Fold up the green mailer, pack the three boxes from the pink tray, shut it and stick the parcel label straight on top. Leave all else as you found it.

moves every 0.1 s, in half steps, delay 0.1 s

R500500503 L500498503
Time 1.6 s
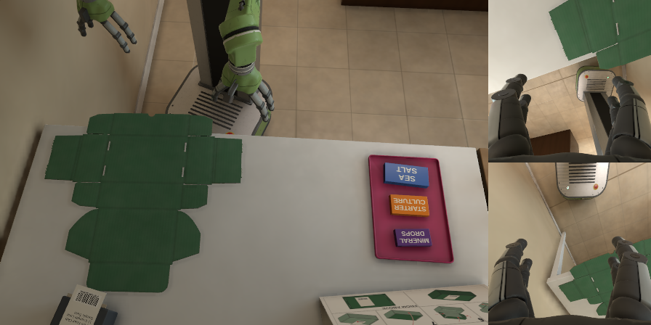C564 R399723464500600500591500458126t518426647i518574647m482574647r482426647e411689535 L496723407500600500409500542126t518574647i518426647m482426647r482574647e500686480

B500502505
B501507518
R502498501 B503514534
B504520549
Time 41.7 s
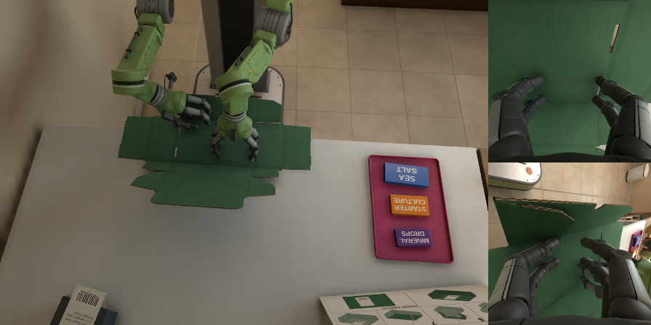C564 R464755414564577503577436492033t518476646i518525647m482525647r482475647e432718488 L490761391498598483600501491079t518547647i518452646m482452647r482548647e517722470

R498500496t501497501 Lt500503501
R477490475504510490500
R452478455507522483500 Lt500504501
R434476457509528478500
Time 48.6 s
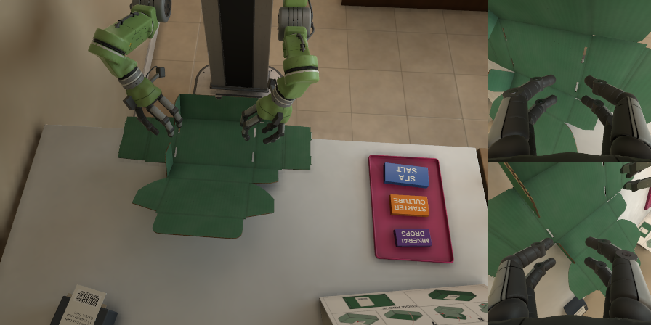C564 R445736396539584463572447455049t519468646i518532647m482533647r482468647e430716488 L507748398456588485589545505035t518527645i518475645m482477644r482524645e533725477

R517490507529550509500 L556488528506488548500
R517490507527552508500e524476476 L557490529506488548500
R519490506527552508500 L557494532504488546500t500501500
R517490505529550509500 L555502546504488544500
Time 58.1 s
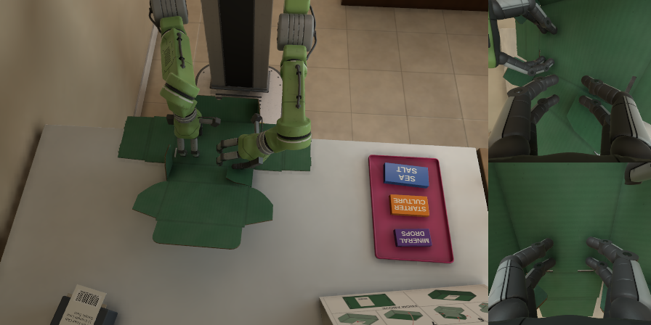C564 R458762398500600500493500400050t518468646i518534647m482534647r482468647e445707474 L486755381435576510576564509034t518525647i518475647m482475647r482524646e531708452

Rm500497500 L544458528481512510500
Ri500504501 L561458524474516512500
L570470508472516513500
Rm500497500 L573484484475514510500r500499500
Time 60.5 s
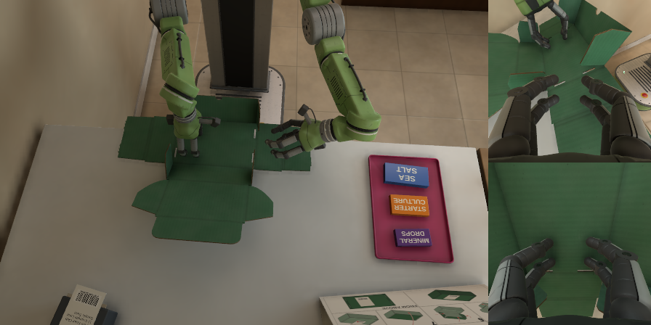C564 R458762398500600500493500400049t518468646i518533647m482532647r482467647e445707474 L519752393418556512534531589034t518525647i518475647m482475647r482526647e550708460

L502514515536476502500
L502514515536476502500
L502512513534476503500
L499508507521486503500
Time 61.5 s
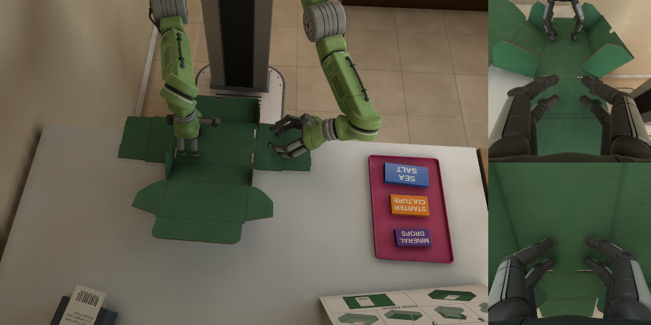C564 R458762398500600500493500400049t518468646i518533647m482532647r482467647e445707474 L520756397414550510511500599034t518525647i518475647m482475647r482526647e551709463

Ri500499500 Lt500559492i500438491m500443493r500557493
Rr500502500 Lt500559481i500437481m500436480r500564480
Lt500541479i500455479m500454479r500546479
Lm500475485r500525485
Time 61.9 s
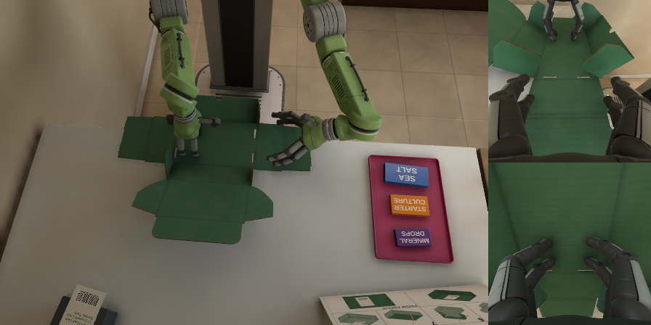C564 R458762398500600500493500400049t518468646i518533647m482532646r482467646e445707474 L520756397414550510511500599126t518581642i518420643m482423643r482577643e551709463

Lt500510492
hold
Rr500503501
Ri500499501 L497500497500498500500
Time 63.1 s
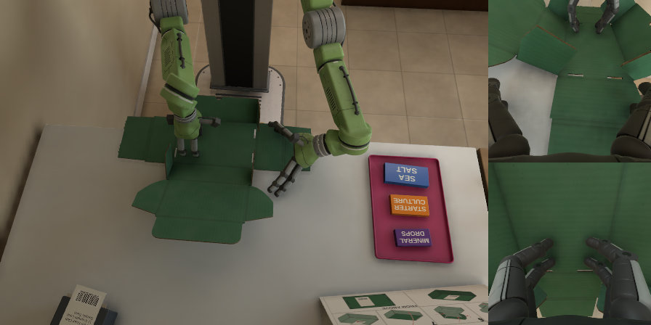C564 R458762398500600500493500400049t518468646i518533647m482532647r482467647e445707474 L514761382417556502502499600126t518601627i518397628m482398629r482602629e549705453

L459502520498522499500
L470500537498528499500
L484500542498520499500
L497500540499508502500
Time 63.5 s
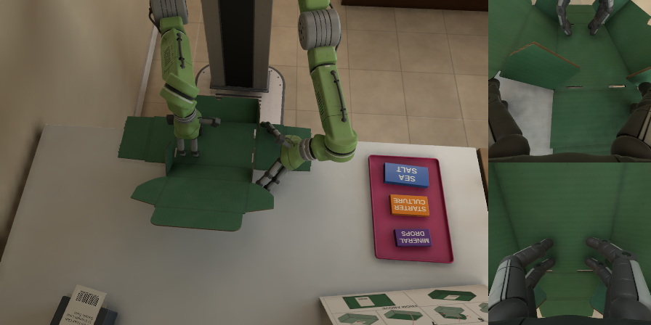C564 R458762398500600500493500400049t518468646i518533647m482533647r482467647e445707474 L506762386419558514517500599126t518601627i518397628m482398629r482602629e545702450

L503500540497504503500i500501501
Ri500498500 L504500541496504505500
Rm500499500 L505502539495506509500
Rr500504501 L504502535494506513500i500502502
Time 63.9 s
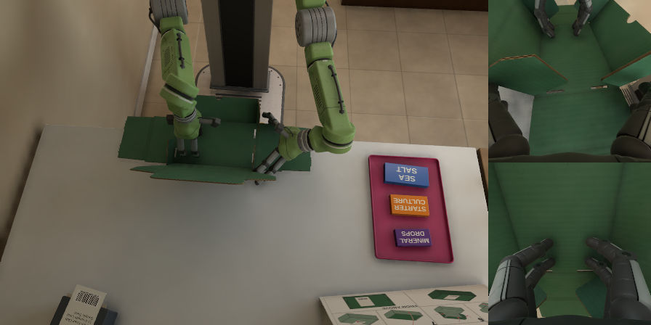C564 R458762398500600500493500400049t518468646i518533647m482533647r482467647e445707474 L506762394419557516521502598126t518601627i518396627m482398629r482602629e544708458

L496502526495502514500i500503502
L490502515498496514500i500504503
L488500508501492514500
L485500505502490513500
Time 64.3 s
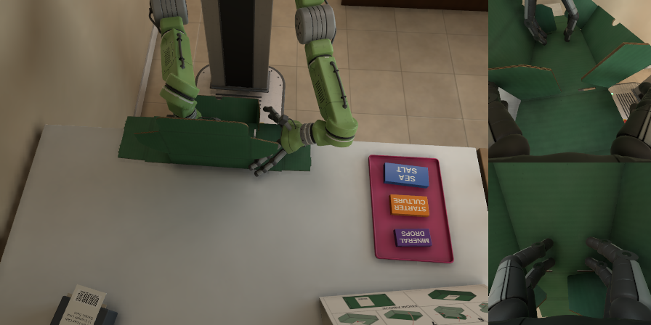C564 R458762398500600500493500400049t518468646i518533647m482533647r482467647e445706474 L506762399414549514521508598126t518601627i518397628m482398629r482602629e545712464

Rm500498500 L483502504502490510500
L486502504502490510500
Rr500504500 L489500504502494507500
hold
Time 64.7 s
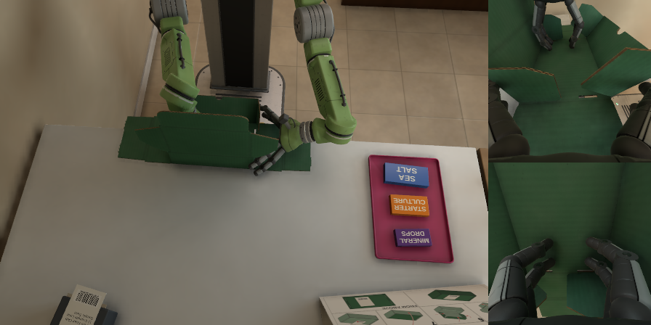C564 R458762398500600500493500400049t518468646i518533646m482533647r482467647e445706474 L504762400409542508512508599126t518601627i518398629m482398629r482602629e545715468

Rm500498500
hold
Lt500497502i500501501m500503502r500497502
L496500499503500503500t500491507m500510506r500490506
Ri500497501 L493498496505500507500t500488510m500513509r500487509
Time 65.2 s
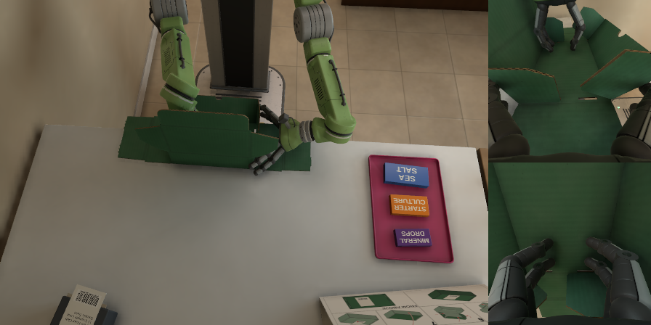C564 R458762398500600500493500400049t518468646i518533646m482533646r482467646e445707474 L503762400409540507511508599126t518601627i518398629m482398629r482602629e545716468

Rr500505501 L494496495506500508500t500501499i500501500m500513508r500487508
L494496495506500508500m500511508r500489508
L493498496506498508500m500497497r500490506
Rm500501500 L493498496506498508500t500499501i500501500m500501500r500492505
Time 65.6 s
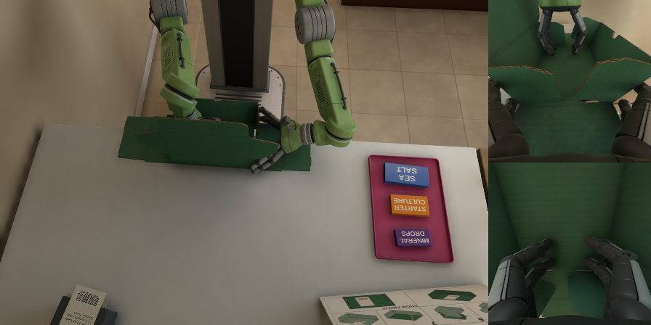C564 R458762398500600500493500400049t518468646i518533647m482532647r482467647e445707474 L502761399406535508510504599126t518597630i518400630m482409636r482587638e546714465

Rm500501500 L493496496506500508500t500490507i500511507m500516507r500488504
L494496495505500507500t500481511i500523514m500532513r500473508
Ri500497500r500505500 L494496495505498504500t500477512i500534517m500542513r500459509
Lt500484507m500541512r500457509
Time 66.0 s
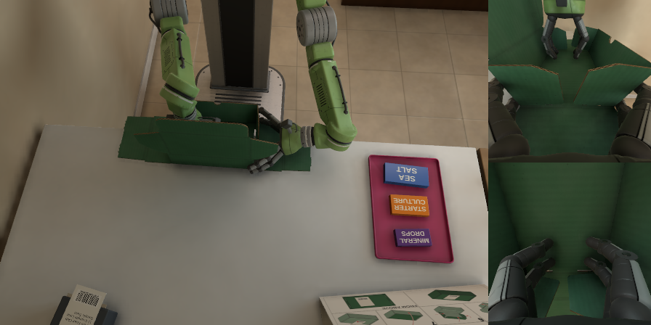C564 R458762398500600500493500400049t518468646i518533647m482532647r482467647e445707474 L502760398404528508509501600126t518591635i518406634m482413638r482583641e547713463

L493498502t500488505i500527511r500462509
R499512507 Lm500539510
R499472507 Lr500461509
R498426506500500497500
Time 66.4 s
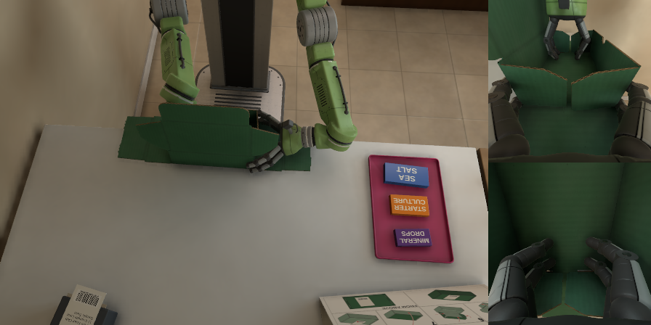C564 R458762398500600500493500400049t518468646i518533647m482532647r482468647e445707474 L502760397404528507507501600126t518581639i518414639m482416640r482582641e547713463

R493392505497504492500i500499500r500499500 L496500505501502498500i500524509m500537510
R488396508496508483500t500500501i500502500r500496500 Lt500488504
R478426510492512469500
R469458510487516457500
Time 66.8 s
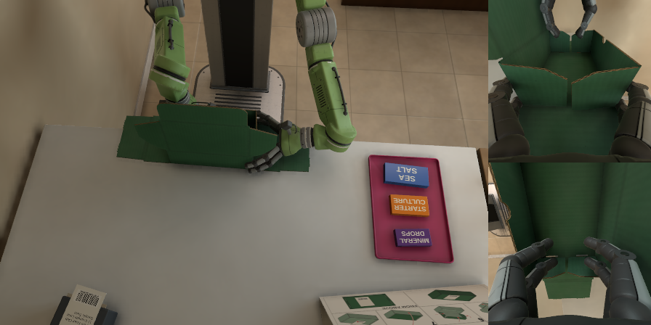C564 R457744399506600498490498401046t518468646i518530647m482532647r482471647e443699475 L501760397404528507508501600126t518582639i518415640m482417640r482583641e546713463

R465478509487516451500
R465484509487516448500
R468486509485518450500e459532538
R469488510485518450500e463538539 Li500523509r500460510e500502497
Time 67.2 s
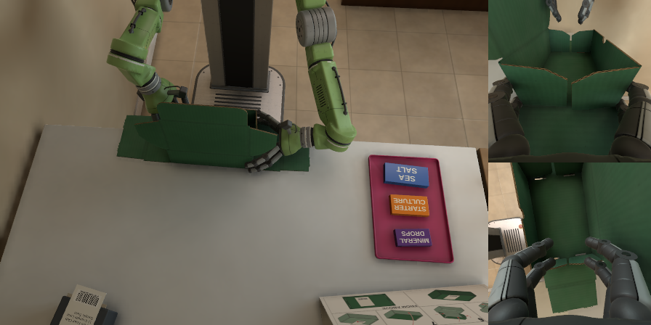C564 R452737400538591485476494403048t518468647i518532647m482532647r482468647e433701484 L501760397404528508508501600126t518582639i518415640m482417640r482583640e546713463

R469488510485516450500
R469488510485516450500
R469490510485518450500
R469488505486518453500 Lr500459510
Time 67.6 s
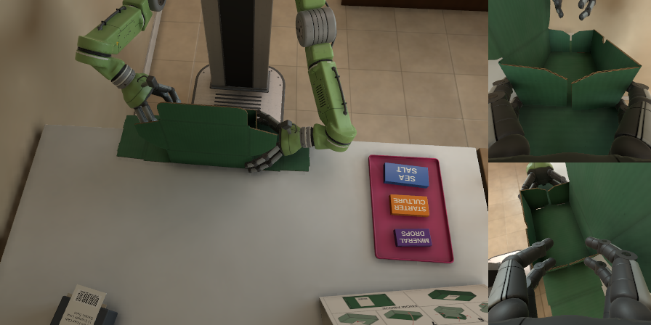C564 R446733402565570470462495408048t518468647i518532647m482532647r482468647e427709493 L501760397404528507508501600126t518581639i518415640m482417640r482583641e546714463

R465482480487514460500
R462478453491510468500
R472484441495506482500
R486494440
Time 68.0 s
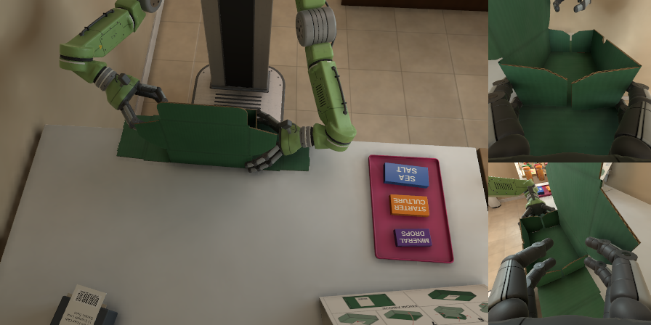C564 R439729397578545457452500413048t518468647i518532647m482532647r482468647e422711494 L501760398404528507508501600126t518581639i518415640m482417640r482583641e546714463

R496500441 Li500522509
R498500442 L500500503
R498498442i500504500 Lr500458510
R498498453 Lt499489504i500523509
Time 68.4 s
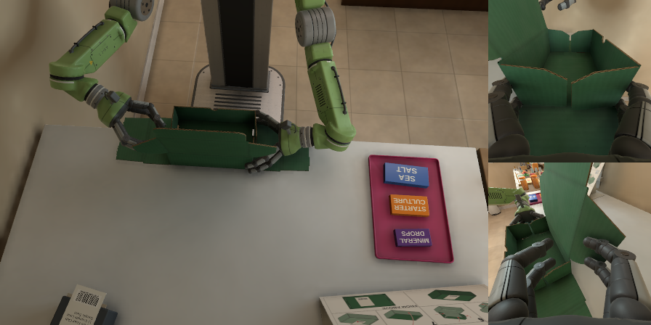C564 R437729384579542456451501413044t518468647i518528646m482532646r482468647e418708483 L501760397404528506506500600126t519581639i518414639m482416640r482582641e546714464

R502498504i500507501
R505498561i500508501 Lt499490504i500524510m500538510
R509500590i500507501
R510500589i500506501
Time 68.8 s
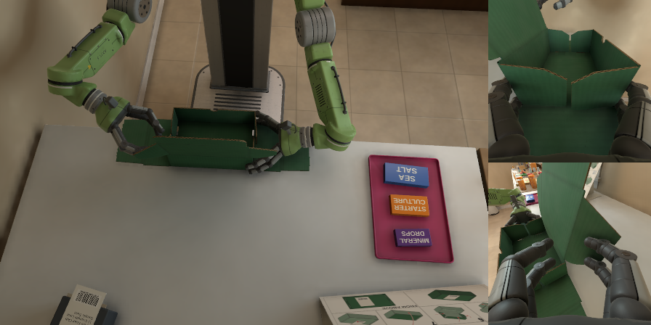C564 R437728384579542455450500413047t518468647i518531646m482532646r482468647e418708483 L501760397404528505506500600126t518581639i518414639m482416640r482582641e546714464

R506500556
R501500523i500498500
hold
Ri500496500
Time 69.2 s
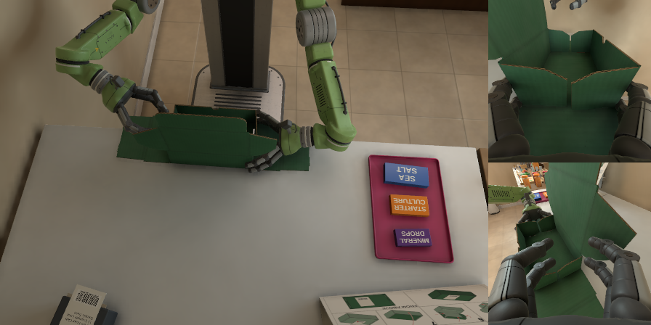C564 R438728396578543455450500413053t518468647i518537647m482532647r482468647e421711494 L501760398404528507508501600126t518581639i518414639m482416640r482582641e546714463

Li500523509
Ri500498500
R499498504
R499498504
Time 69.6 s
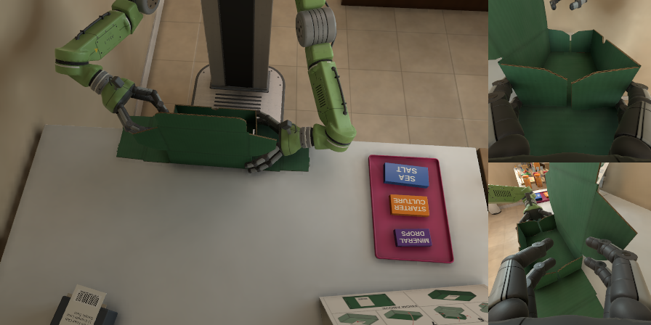C564 R438728396579542455450500413049t518468647i518533647m482532647r482468647e421711493 L501760397404528507508501600126t518581639i518414639m482416640r482582641e546714463

hold
hold
R486514541516498488500t500502500i500498500m500498500r500502500 L501498508
R471530578531496474500t500505499i500494499m500495499r500506499 L500498516503498500500i500522509
R463534593538494469500t500501500i500498500m500499500r500501500 L500498518
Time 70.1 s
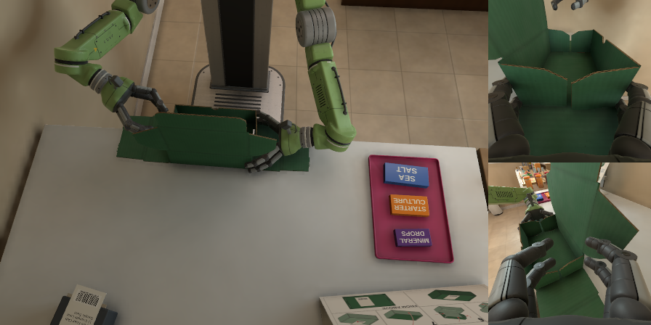C564 R437729399580542458451506413048t518468647i518532647m482532647r482468647e421711495 L501760398404528508508501600126t518581639i518414639m482416640r482582641e546714464

R465534594539492468500 L500500518500498500500
R466538593539494468500 L501500511500498500500
R466546590538496469500i500501500r500499500
R469564584533504468500 Lr500457510
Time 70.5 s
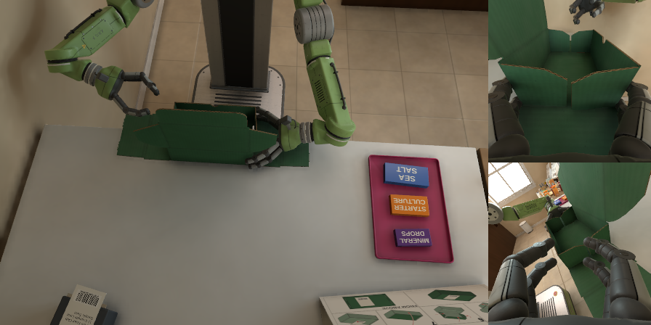C564 R430737419590531470459540418044t518470647i518530647m482530646r482470647e418710500 L501760401404528506506501600126t518581639i518414639m482416640r482582641e546716468

R474580578528512468500
R479594569522520472500
R481602561518528476500
R484604555515532476500
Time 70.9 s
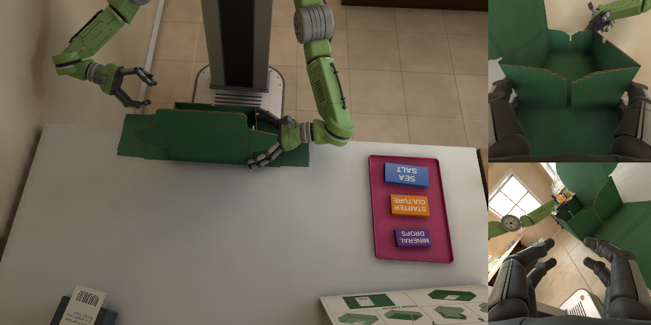C564 R424753435593516467465565432045t518469647i518530647m482531646r482470647e416714506 L501760401404528506506501600126t518581639i518414639m482416640r482582641e546716468

R483596546517532475500
R479574524522530474500
R477552501527528473500
R475530483528526471500
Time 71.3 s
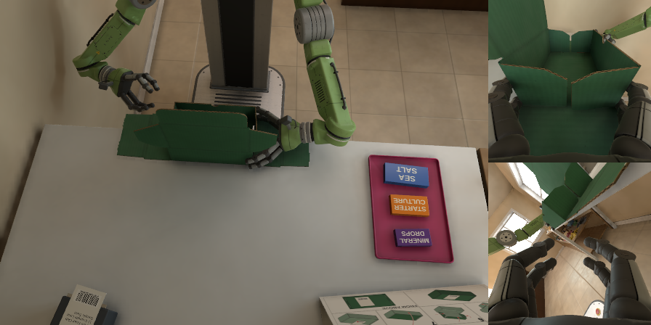C564 R420773444585504448466580450045t518469647i518530647m482531646r482470647e416722511 L501760401404528506506501600126t518581639i518414639m482416640r482582641e546716468

R474518472531526471500
R474510466531526471500
R475508465531526471500
R475506462531526471500
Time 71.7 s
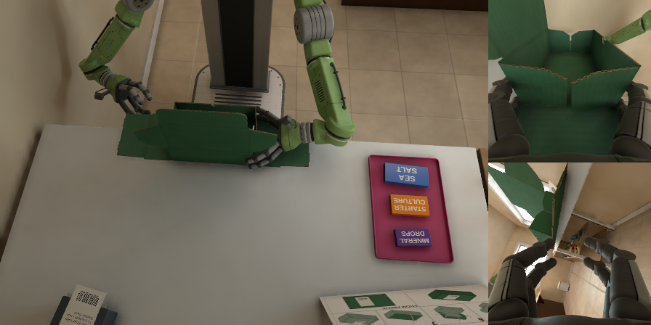C564 R414778438574499433479594475045t518469647i518530647m482531646r482470647e413724510 L501760401404528506506501600126t518581639i518414639m482416640r482583641e546716468

R475506465528524471500
R481504473523520477500
R487502481516514485500 Lr501456510
R494500492
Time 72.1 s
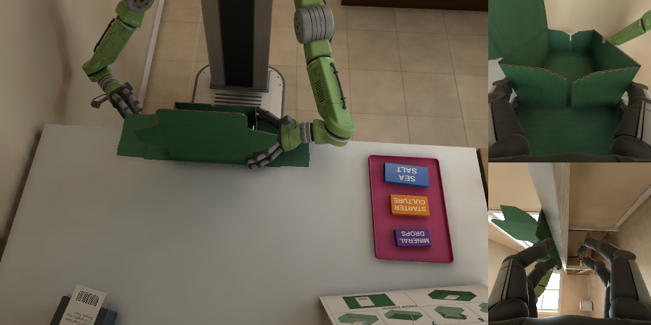C564 R408779430562499421497600497045t518469647i518530647m482531646r482470647e413724510 L501760401404528506506501600126t518581639i518414639m482416640r482583641e546716468

R498500499 Li500521509
R500500500500502500500
hold
hold
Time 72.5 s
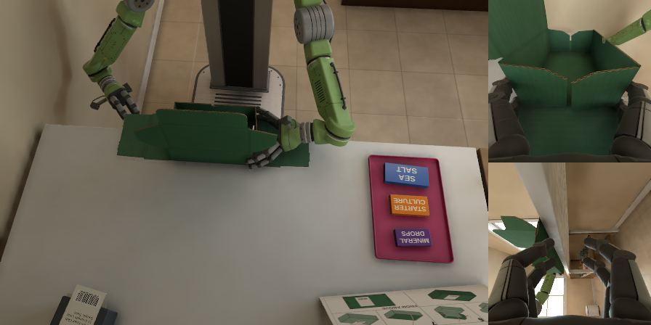C564 R407779429559500419500600500045t518469647i518530647m482531646r482470647e414724510 L501760401404528506506501600126t518581639i518414639m482416640r482582641e546716468

hold
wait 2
R501498498
Lt500490504
hold
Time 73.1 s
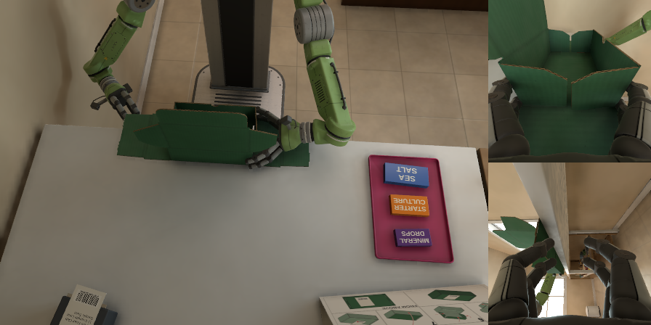C564 R407779428559500419500600500045t518469647i518530647m482531646r482470647e414724510 L501760401404528506506501600126t518581640i518414639m482416640r482582641e546716468

R500498503 Lr501455510
hold
R503496487 Le501484493
R509492463
R510476458
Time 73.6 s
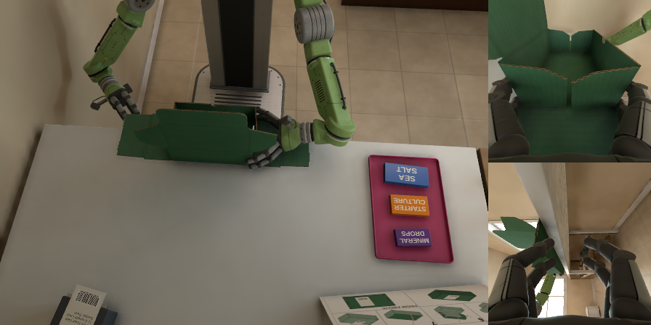C564 R407779427559500419500600500045t518469647i518530647m482531646r482470647e413723509 L501760401404528506506501600126t518581640i518414639m482416640r482582641e546715467

R507450477
R507430495500500500500
R511426502500496500500
R518430497498488499500 Lr501455509
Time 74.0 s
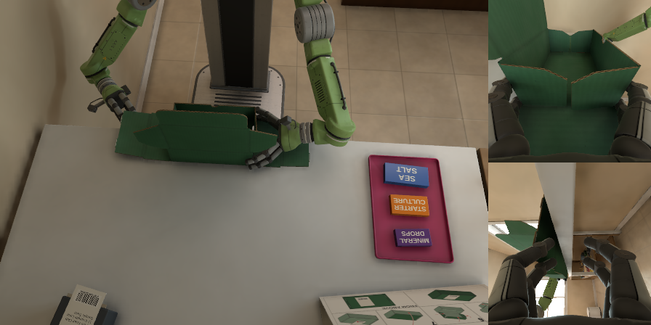C564 R409770421559500419500600500045t518469647i518530647m482531646r482470646e417720510 L501760400404528505506501600126t518581640i518414639m482416640r482582641e546714467

R525434490498480499500 Lt499490503m501538510r501455509
R531440480500472500500 Li501521509m501538510r501455509
R536446471499466502500r500498501 Lm501538510r501455509
R539454462500462503500 Lm501538510r501455509
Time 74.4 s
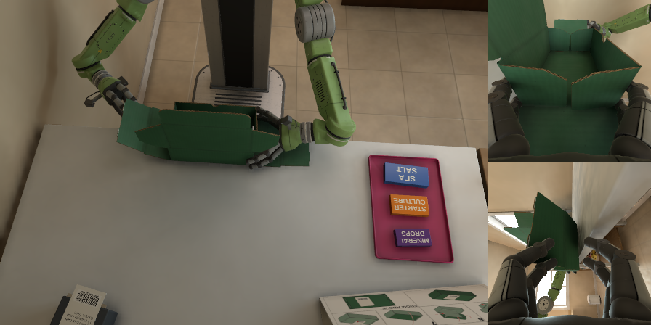C564 R415756419569501428500600501045t518469647i518530647m482531646r482471646e419715509 L501760400404527505505500600126t518581639i518414639m482416640r482582641e546714467

R541460456502464507500r500497501 Li501521509m501538510r501455509
R545466455502468513500 Li501521509m501538510r501455509
R554474460502474513500r500497500 Li501521509m501538510
R560482465504478511500 Li501521509m501538510
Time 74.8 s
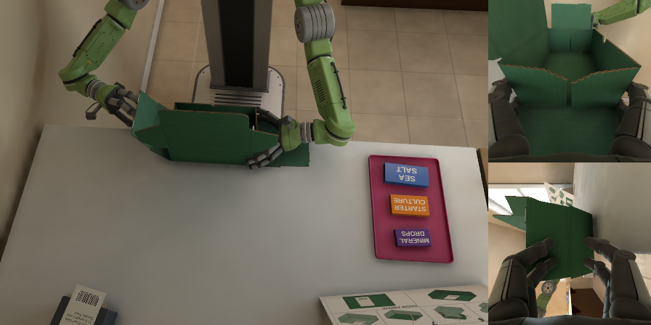C564 R424748411586505449494600501045t518469647i518530647m482531646r482470647e413710497 L501760400404528505505500600126t518581639i518414639m482416640r482582641e546714467

R563486468504480511500 Lm501538510
R550488477501486508500 Lm501538510
R524494491500494506500
R506498500
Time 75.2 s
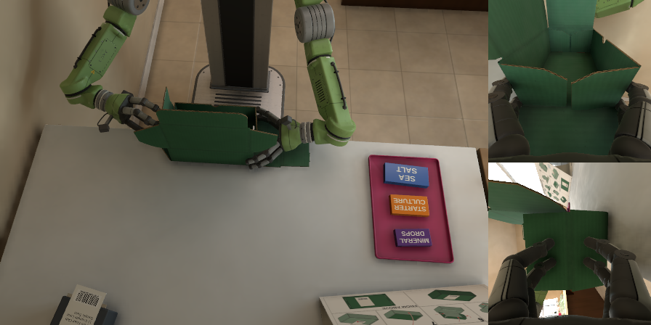C564 R436745404592512462487599501045t518469647i518530647m482531646r482469647e415707489 L501760400404528505506501600126t518581639i518414639m482416640r482582641e546714467

hold
hold
R511492496501498517500r500500501e512504508 Lt500495503i501514507m501531510r501461510
R522486493503496532500r500501500e523500513 Lt500498501i501510505m501526509r501466509
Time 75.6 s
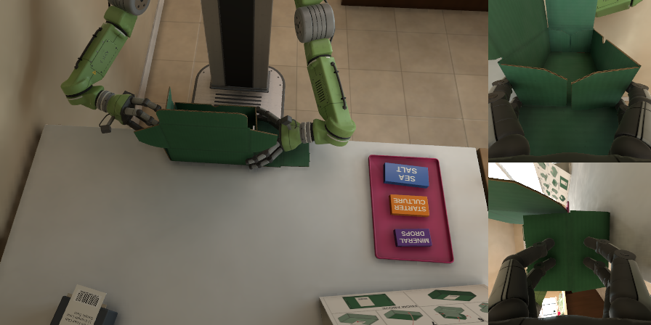C564 R437745403592513463486599501045t518469647i518530647m482531646r482468647e415707489 L501760400404528505506501600126t518581639i518414639m482416640r482582641e546714467

R527484494504496538500e525494511 Lt500499500i500507503m501523508r501469509
R524488494503496540500 Lt500501500i500505503m501521508r501472509
R521492494503498542500 Lt500502499i500504502m500519507r501473508
R520494496503502542500 Lt500502499i500503502m500518507r501475508
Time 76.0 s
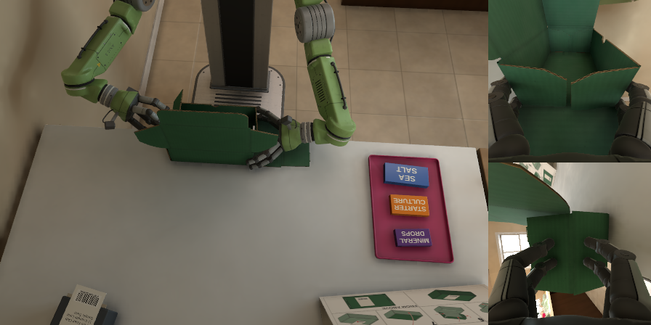C564 R441743402586538466461592503045t518469647i518530647m482531646r482471646e420706492 L502760400404528505506501600126t518582639i518412638m482415639r482582641e546714467

R518496497500504540500r500498501 Li500507504r500483506
R517498499497506540500 Li500507504m500518507r500484506
R516498500496508541500r500497502 Li500506504m500517507
R514500502494508540500 Lr500484506
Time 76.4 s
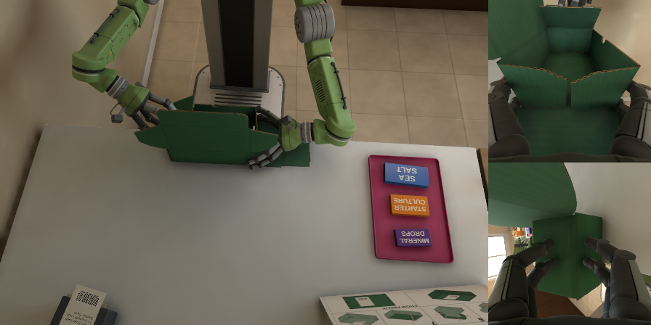C564 R444742401570562464435576504045t518469647i518530647m482531646r482471646e426704496 L502760400404528505506501600126t518584638i518412638m482415639r482583641e546714467

R514502502493508539500e526518525 Li500505503m500516507r500484506e500496494
R513502503493508539500 Lr500485506
R512506505491506540500 Lt500501500
R512506505491506540500
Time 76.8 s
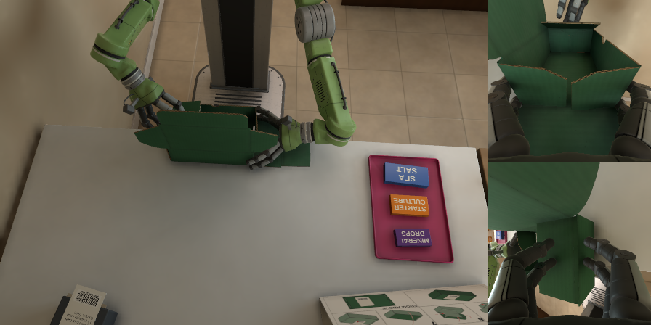C564 R446743400548577458416555506045t518469647i518530647m482531646r482469647e432706502 L502760400404528505506501600126t518584638i518412638m482415639r482583640e546714467

R512508505491506540500
R512512505491504540500
R512520508488504540500r500500499 L497498503
R509528511487504539500r500501499
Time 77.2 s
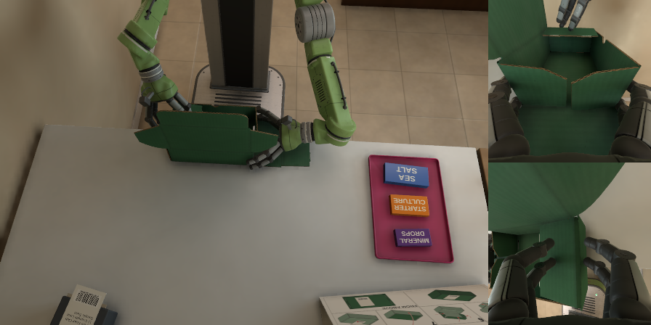C564 R448744401522584451404529506045t518469647i518530647m482531646r482468647e436708507 L502760400404528505506501600126t518585638i518412638m482415639r482583640e546714467

R500536516488502535500
R489544522486502528500r500502500
R469546526487502512500
R456544528489500498500r500503500 Lm500515506
